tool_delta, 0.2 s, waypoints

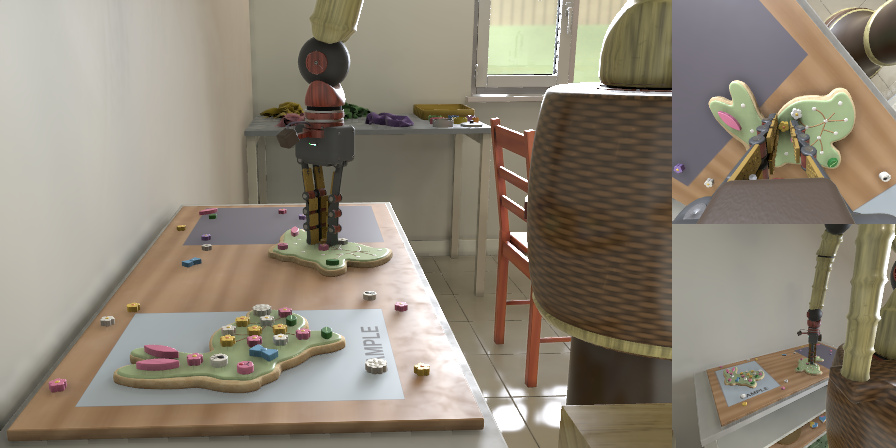R -21 307 1123, -1 100 0, 74 0 -67, 19. Base. Camera 353, 0 25 97, 100 1 0

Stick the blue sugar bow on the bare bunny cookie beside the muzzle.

R499500494500500500500 B501500500
